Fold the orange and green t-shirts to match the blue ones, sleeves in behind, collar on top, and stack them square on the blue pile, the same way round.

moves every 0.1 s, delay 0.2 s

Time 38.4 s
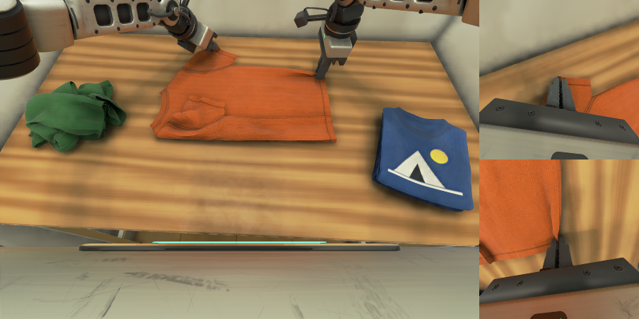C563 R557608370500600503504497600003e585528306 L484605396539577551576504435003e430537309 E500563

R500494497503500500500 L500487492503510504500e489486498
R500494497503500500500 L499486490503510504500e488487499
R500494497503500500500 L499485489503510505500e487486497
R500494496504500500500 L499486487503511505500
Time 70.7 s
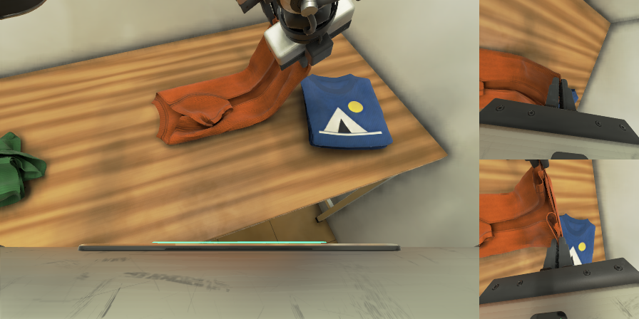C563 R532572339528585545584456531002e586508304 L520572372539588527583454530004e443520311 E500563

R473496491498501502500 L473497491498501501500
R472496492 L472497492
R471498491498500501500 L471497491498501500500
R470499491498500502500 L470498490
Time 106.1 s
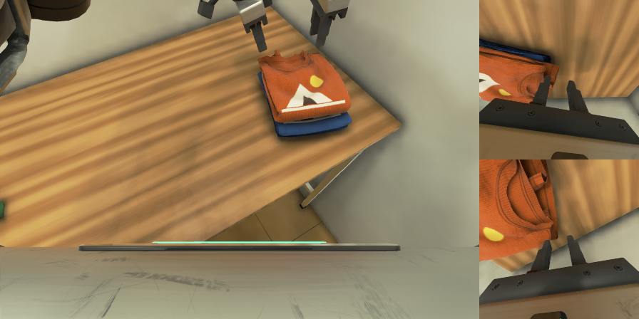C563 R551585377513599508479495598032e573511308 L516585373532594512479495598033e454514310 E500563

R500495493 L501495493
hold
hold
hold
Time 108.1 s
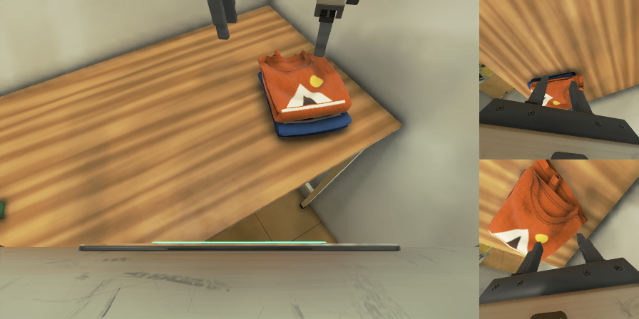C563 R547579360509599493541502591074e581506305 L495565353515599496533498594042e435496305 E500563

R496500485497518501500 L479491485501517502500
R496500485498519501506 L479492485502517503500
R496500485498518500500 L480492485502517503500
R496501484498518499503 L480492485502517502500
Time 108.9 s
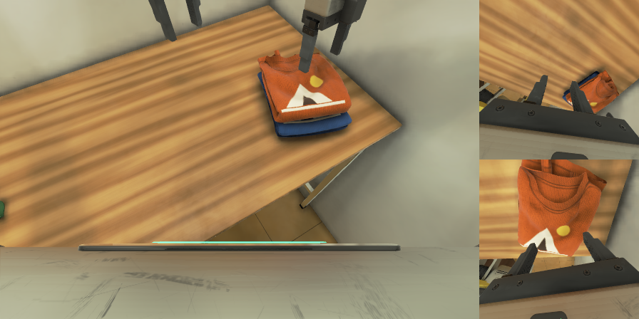C563 R544580347504599484582506557093e586504302 L477558340506600497575498566045e418489296 E500563

R496506485499515497500 L483496488501513502500
R497506486499513497500 L485498489501513502500
R498506487499512498500 L487498490501512502500
R498506487499511498504 L488499491501510502503
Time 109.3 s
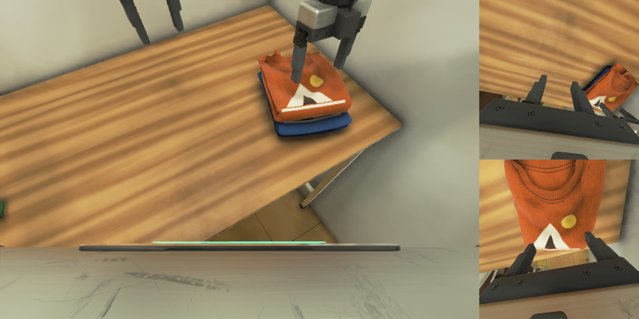C563 R543583340505598482593502537096e587502302 L469556334503600498587498549048e411488291 E500563

R498506489499510498500 L489499492501509502500
R498504492499507499500e503503500 L492499494501506501500
L497500497500503500500
hold
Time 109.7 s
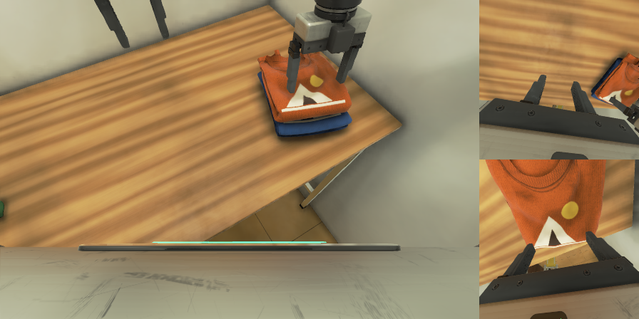C563 R542585335504598480598500522100e588502301 L464555331500600500594500535051e407488288 E500563

hold
hold
hold
hold
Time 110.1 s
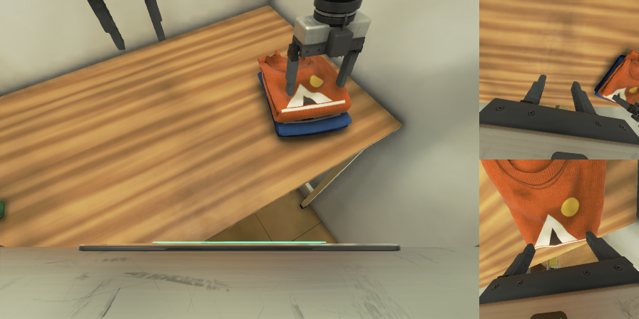C563 R542585335504598480598500520100e588503301 L464556330500600500594500534051e407488288 E500563

R500504499
R500507498
R501510497
R501512497
R501513496
R501514496e503511502
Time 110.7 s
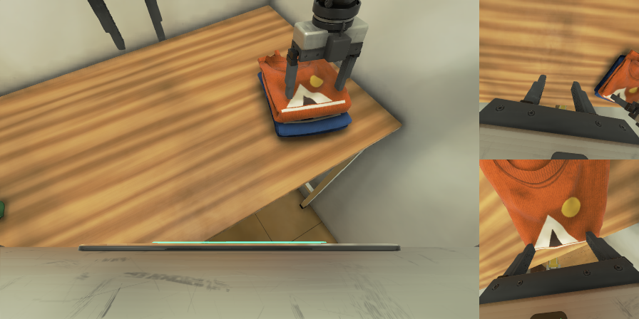C563 R542589334504598480598500520100e589505302 L464556330500600500594500534051e407488288 E500563

R501514496e505516502
R501514496 L500500500
R501513497
R501512497
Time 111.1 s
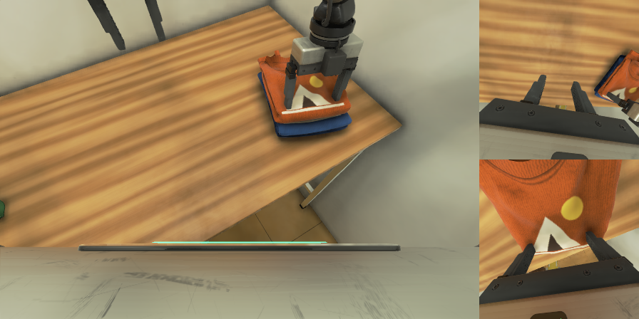C563 R542595332504598480598500520100e590510302 L464556330500600500594500534051e407488288 E500563

R501512496
R501511496
R501511496
hold
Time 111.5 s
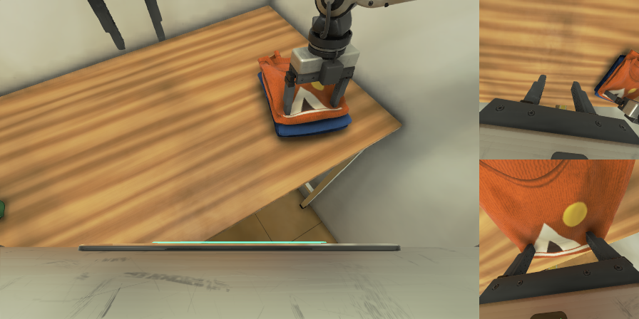C563 R542598332504598481598500520100e590511303 L464556330500600500594500534051e407488289 E500563

hold
R501508497
R501505498
R500504498
R500503498
R501503497
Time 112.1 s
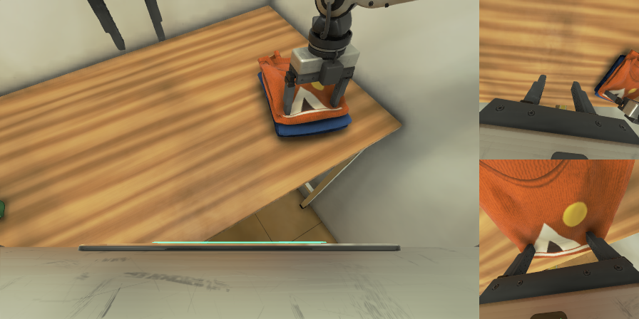C563 R542597332504598481598500520100e590511303 L464556330500600500594500534051e407488288 E500563

R502503495
R503504494
R503504493
R503503493
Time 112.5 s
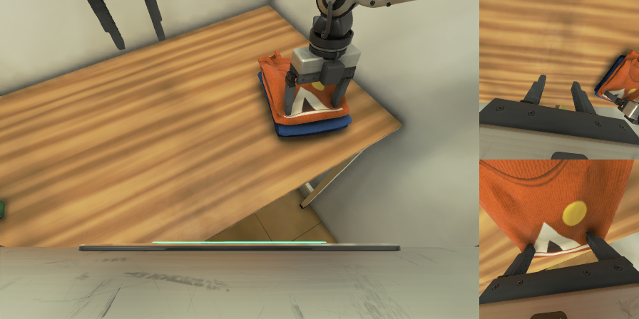C563 R543597331504598481598500521100e591511302 L464555330500600500594500534051e407488288 E500563

R504503493
R503504494
hold
hold
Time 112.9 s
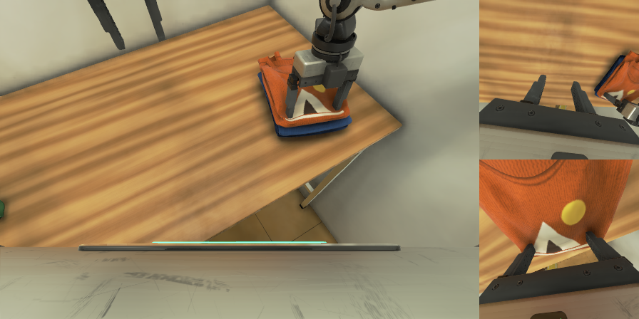C563 R543597329504598481598500520100e593510301 L464555330500600500594500534051e407488288 E500563

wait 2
R501502497
R501495498
R501488499
R500481501
R498476503500499500490
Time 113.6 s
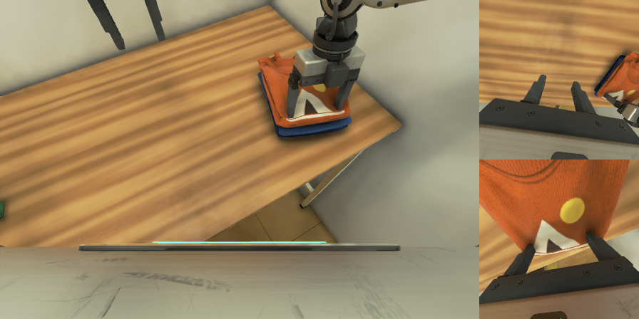C563 R544595329504598480598500520100e593509301 L464556330500600500594500534051e407488288 E500563

R495473505501496501490
R492472506503493502497
R487471508504491502500
R484472509504490502493
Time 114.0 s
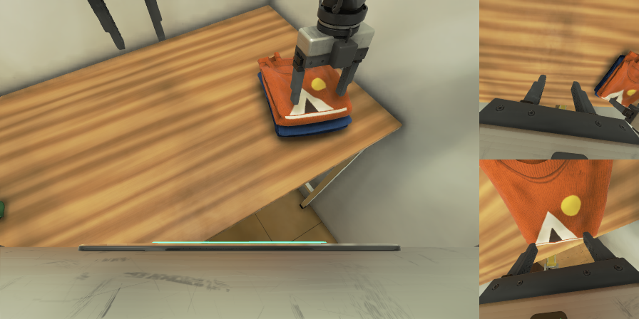C563 R542584331504598482597501526087e593504299 L464555330500600500594500534051e407488288 E500563

R481472510504490502500
R481473509504490503491
R480474508504489502500
R480477506504489502491e486487501
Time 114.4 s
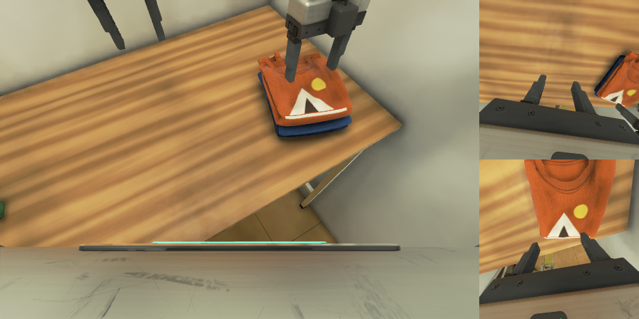C563 R534571335502599489592502540071e589499299 L464556330500600500594500534051e407488288 E500563

R480478505504490502500
R480480504504490501493
R480482503504491501500
R481485502503492501495
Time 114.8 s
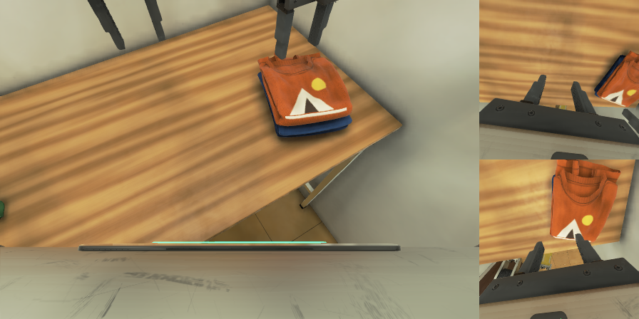C563 R525562337501600495584501555055e583494300 L464555330500600500594500534051e407488288 E500563

R484487501502493501500
R486490501502494501500
R492494501
hold
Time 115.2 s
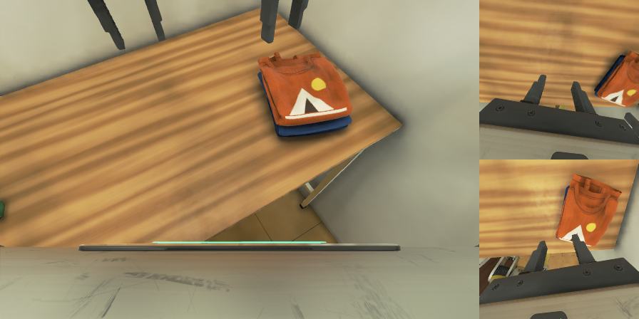C563 R518556338500600499577500563050e579492301 L464555330500600500594500534051e407488288 E500563

hold
hold
B500500503
B500500513
B500500527
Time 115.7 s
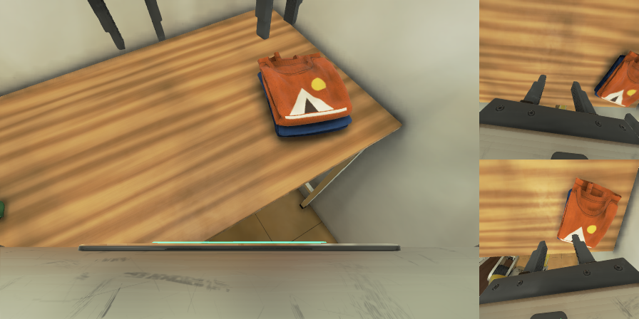C563 R517555338500600500577500564050e578492301 L464555330500600500594500534051e407488288 E500563

R498500500 L499500500 B500500541
B500500553
R499500500500499500500 L499500500 B500500562
L499500499 B500500569
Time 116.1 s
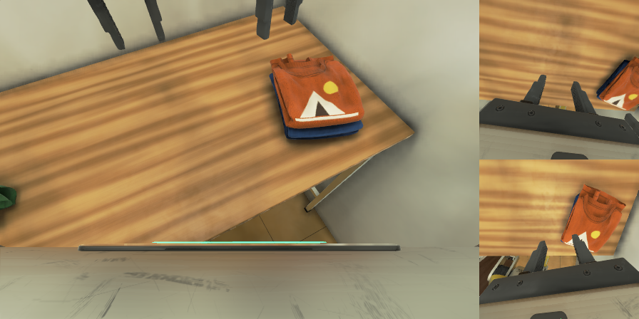C563 R517555338500600500577500564050e576492302 L464555330500600500594500534051e405488286 E500563

L499500499 B500500573
R499500500 B500500574
B500500572
B500500567
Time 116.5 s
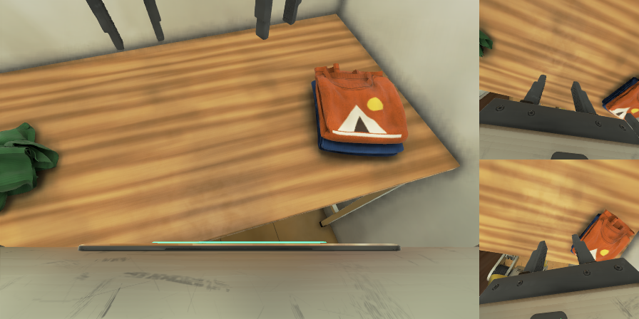C563 R517555338500600499576500564050e576492303 L464555330500600500594500534051e405488285 E500563

B500500560
R501500500 B500500550
B500500538
L501500501 B500500525
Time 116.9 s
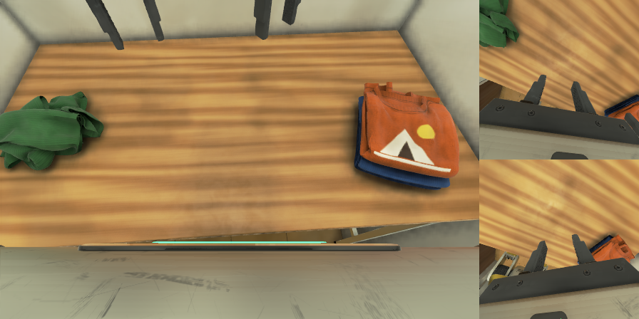C563 R517555338500600499576500564050e577492302 L464555330500600500594500534051e405488286 E500563

R502500500 B500500511
L502500500
hold
hold
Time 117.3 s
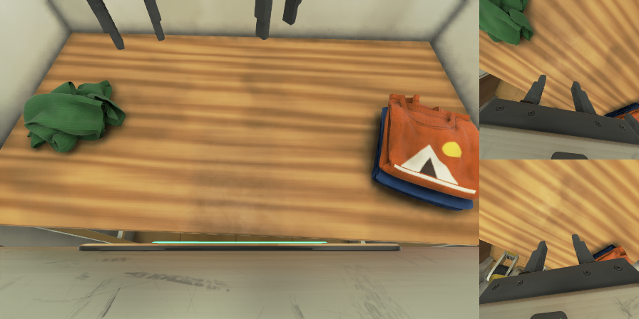C563 R517555338500600500577500564050e579492301 L464556330500600500594500534051e407488288 E500563

hold
R494501499501498503500 L494501500500501500500
R488502498502495506500 L489503499
R483503498503494508500 L484504499500502500500
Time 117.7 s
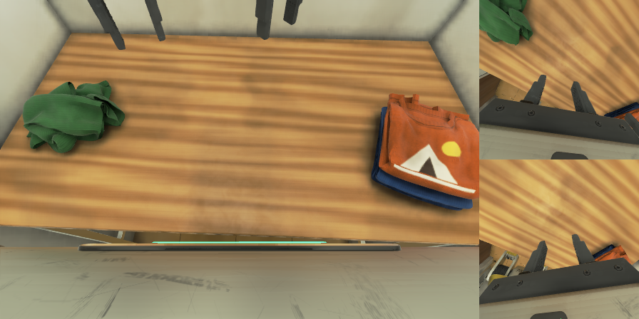C563 R517555338500600500576500565050e579493301 L464556330500600500594500534051e406489288 E500563

R481504498503493509500 L482504499500502500500
R478506497503492510500 L480505498500502500500
R475508497504492511500 L479506498500502500500
R472510497504491512500 L477506498500503500500
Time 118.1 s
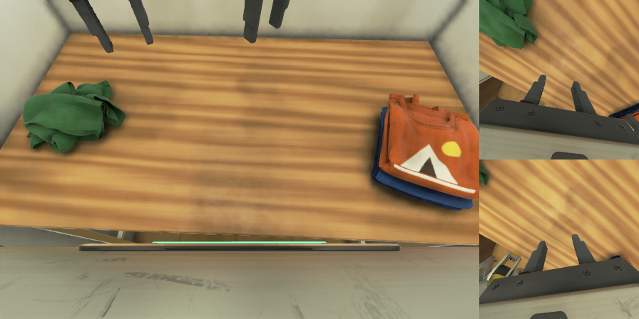C563 R510557337487599503569506572050e580495302 L457557330500600500595500531051e400491285 E500563

R471511496504490512500 L476506498500503500500
R468513495504490513500 L475506499500503500500
R467514496504490513500 L474506499500503500500
R465516496504490514500 L474506498500503501500
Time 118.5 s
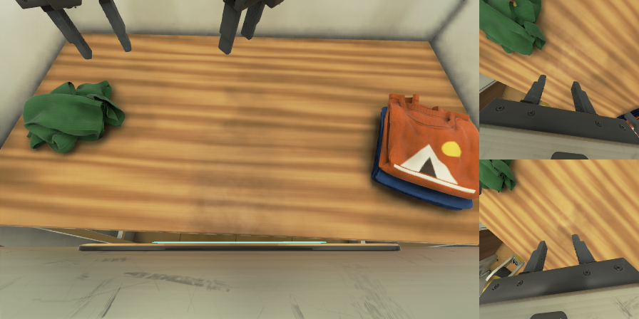C563 R497561335470595506557513581050e580502304 L447560329501600500596499527051e393495280 E500563

R464516495505490514500 L474507498500503501500
R463518494507490513500e489518507 L474506498500503500500e485515487
R462519495508491512500 L474506498500503500500
R462522495509491511500 L475506498
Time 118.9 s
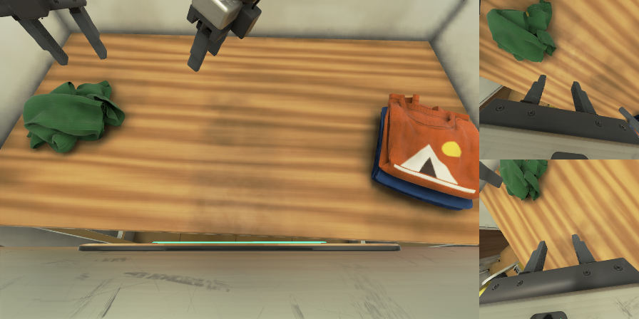C563 R482568333450586506540517590050e576510308 L436563328500600500597500522051e387500274 E500563

R463524495509492511500 L476506499500502500500
R463525495508492511500 L477506499500503500500
R464525495508493510500 L478506498500503501500
R467524495507494510500 L480505498500502501500
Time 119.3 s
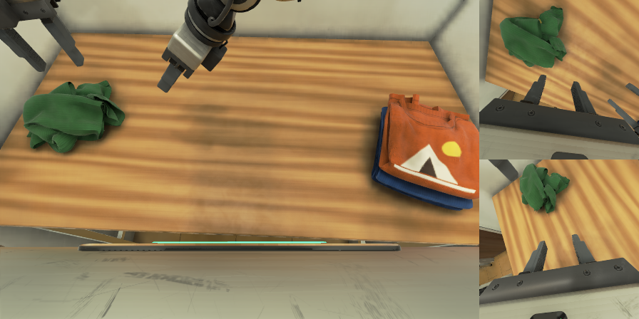C563 R465578331436576509526510596050e568520310 L425565328501600500598499519051e382505268 E500563

R469522495506494509500 L481504499500502500500
R473520497506495507500 L484504499
R477517497505496506500 L487504499500501500500e495510494
R487510498503497504500 L492502499500501500500
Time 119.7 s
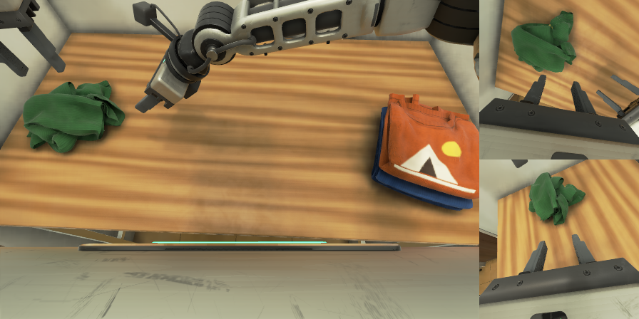C563 R451588329425565509515503599050e559531311 L416567327500600500599500515051e379508264 E500563

R496504500
R500500501
hold
hold
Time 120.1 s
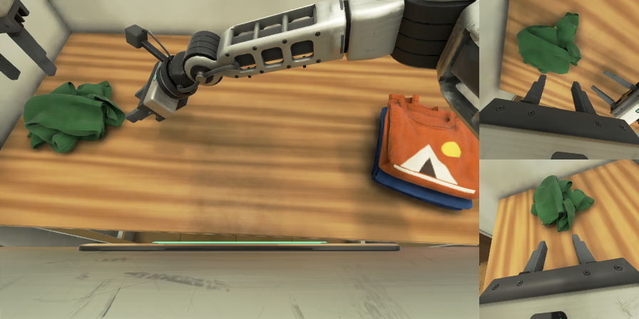C563 R446592328422561509511500599050e556535311 L413568326500600500599500514051e378511263 E500563

hold
hold
Le502491500
L500500501e504484500
Le505483500
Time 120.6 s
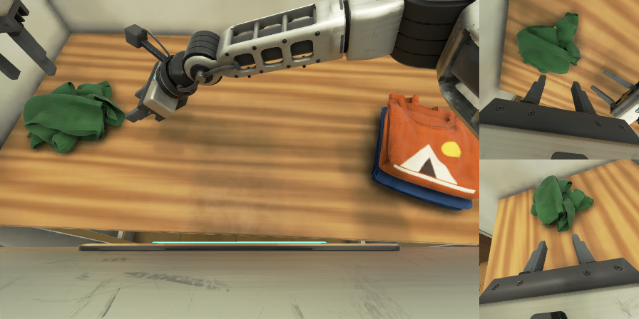C563 R446592328422562509511500599050e556535311 L414568327500600500599500514051e379509263 E500563

Le505483500
Le506482500
Le506482500
hold
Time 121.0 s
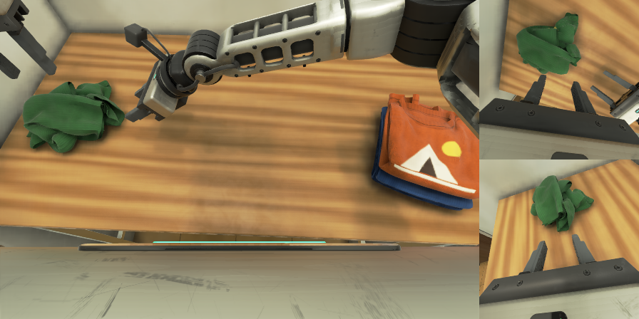C563 R446592328422562509512500599050e556535311 L413568327500600500599500514051e381501263 E500563

hold
hold
hold
R501500499501501500500 L503500504500496501497
R503500498 L506501509500492503500e506498512
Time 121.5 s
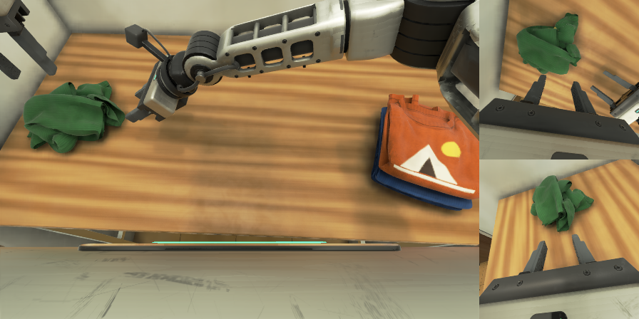C563 R446592328422562509512500599050e556535311 L413568327500600500599500514051e382499263 E500563

R504500498502501500500 L508501512500490504500e508500516
R504500497503501500500e504497501 L508502512500488504500e508502517
R504500496503501500500e505500500 L507503513500486504500e508502517
R504500496503501500500e507505499 L507505513500485504495e509503518
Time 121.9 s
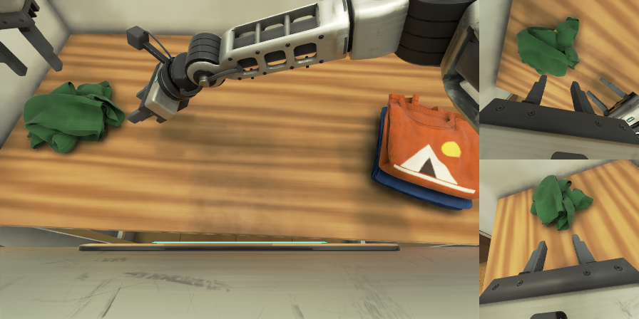C563 R447592327422561512513498599050e558533311 L416568331496600500596504526048e385498269 E500563

R505501496503502500500e508510499 L506507513500484504500e509504518
R506500496503502500500 L505508512500484505500e509505517
R505500496503502500500 L504509510501484505500e508508516
R505500496503501500500 L504511508501483505496e507510515
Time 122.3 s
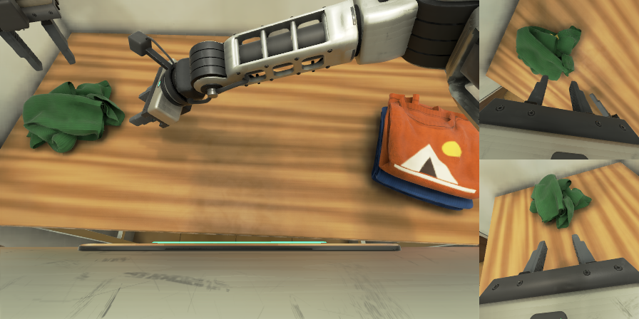C563 R449592326422561516515493599050e561537310 L419571336490599498587510548043e389500278 E500563

R505500496503501500500 L502513507500483505500e507511515
R505500496504502501500 L501514506500483505500e507511514
R505501496503502501500 L501516504500484505500
R505500496503501500500 L501516502500485505496
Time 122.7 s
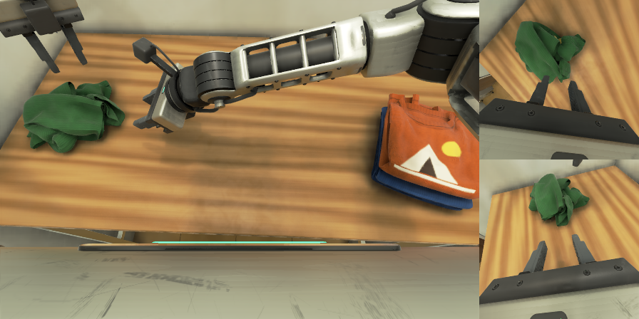C563 R452592324422560521517488598050e565542309 L420576340483598495572516568039e392505284 E500563

R505499497503501500500 L500517501500488504500e504511508
R504500497503501500500 L499519500500491502500e501515506
R503500498502501500500 L496524500501495501500e499514503
R502500498502501500500 L495526499
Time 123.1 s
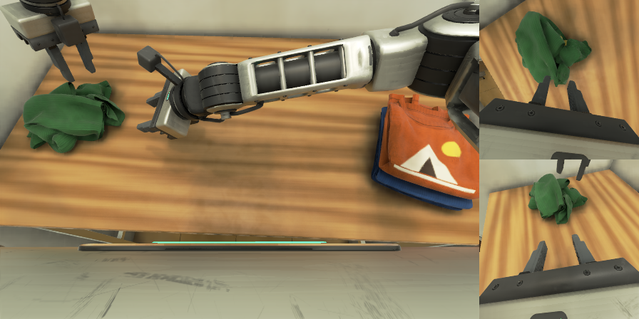C563 R454592322423558525520484597050e567546308 L420583340478597491555520581035e395509288 E500563

L497517498500500500500
R501500499 L499506499
hold
R500500500
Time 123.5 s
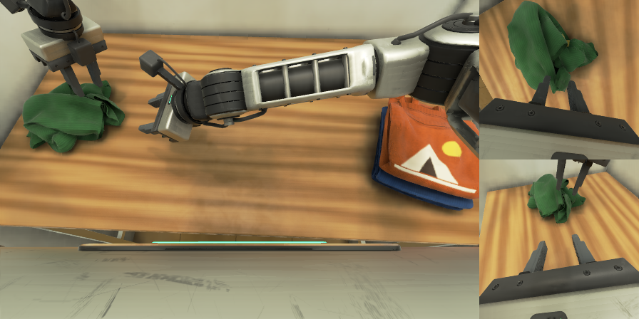C563 R455592322423557528521481596050e568547307 L419591340478597490552520583035e394513289 E500563

hold
L500502500
L500505501
L501508501
L501510500
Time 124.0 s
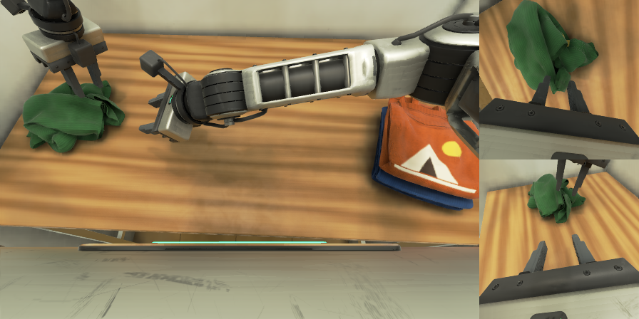C563 R455592322423557528521482596050e568547307 L419592340478597491553520583035e394513289 E500563

L501510500
L500510500
L500508500
L501507500
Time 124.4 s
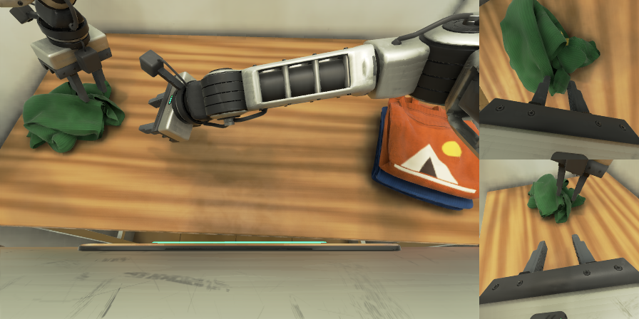C563 R455591322423557528521482596050e568547307 L419596340478597490553520583035e395515290 E500563

hold
hold
hold
hold
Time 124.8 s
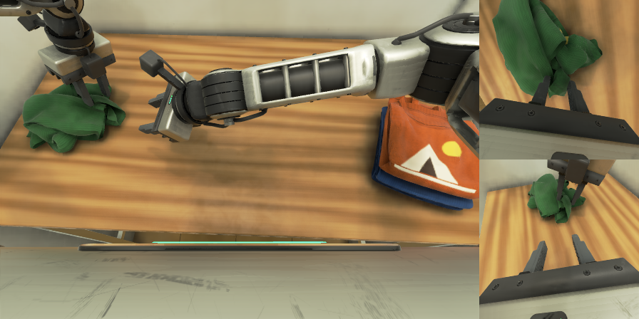C563 R455591322423557528521482596050e568547307 L419598340478597490553520583035e395516290 E500563

L500500500500500500496
L499500499
L498500498500500500496
L498500497
L498500498500500500495
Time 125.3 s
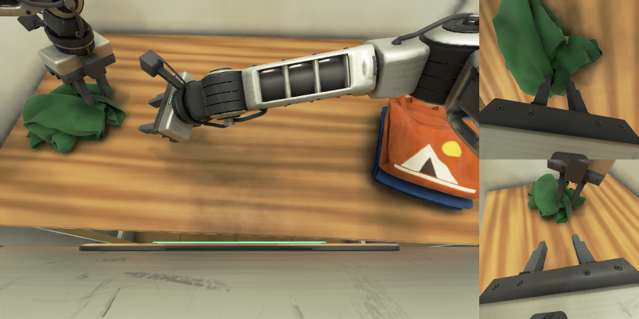C563 R455591322423557528521482596050e568547307 L419598340478597490553520583027e395516290 E500563

L498500498
L499500498500500500494
L499500498
L499500498500500500496
